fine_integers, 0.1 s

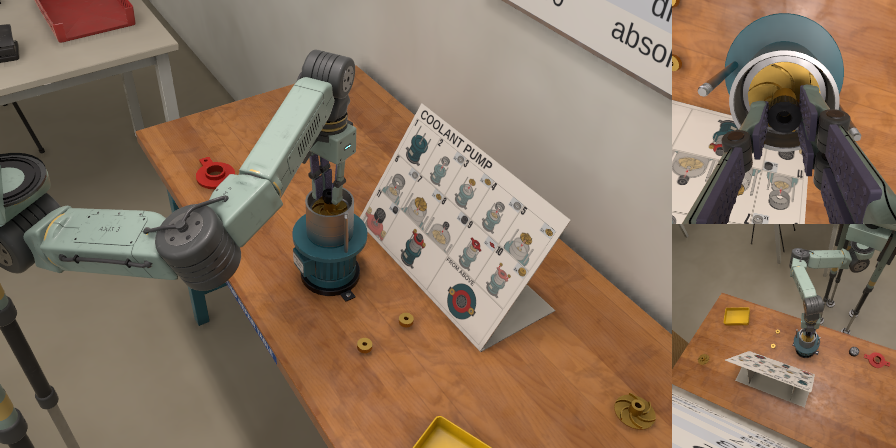R 752 -40 978, 0 0 -100, -44 90 0, 24. Base. Camera 390 -959 1809, 28 68 -68, 93 -38 0
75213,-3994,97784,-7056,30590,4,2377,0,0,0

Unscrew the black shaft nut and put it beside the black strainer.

75224,-4010,98246,-7665,30440,-17,1529,2,14,-1
